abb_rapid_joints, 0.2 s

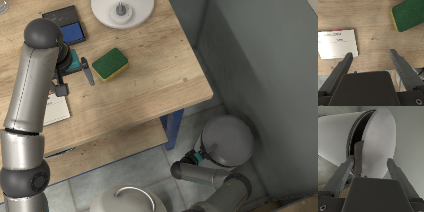R joints 13 50 -71 86 -4 -83 56, 264 -434 416, 22 -75 -62, 9 -62 78, 70. L joints 131 -13 -135 26 153 -107 32, 462 -29 996, 0 0 -100, 0 -100 0, 80. Torso joints 11. Camera 82 -114 1708, 33 -14 -93, -35 -94 1
T_ROB_R: MoveAbsJ [13.2,50.2,-70.6,85.8,-3.7,-83.4,55.6], vmax, fine, tool0;
T_ROB_R: g_MoveTo 70.5;
T_ROB_L: MoveAbsJ [131.1,-13.1,-134.6,26.2,153.2,-107.0,32.2], vmax, fine, tool0;
T_ROB_L: g_MoveTo 80.0;
Set_torso [11.0];

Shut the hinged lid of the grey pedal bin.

T_ROB_R: MoveAbsJ [12.7,47.5,-71.1,81.0,-5.7,-80.9,57.1], vmax, fine, tool0;
T_ROB_R: g_MoveTo 70.3;
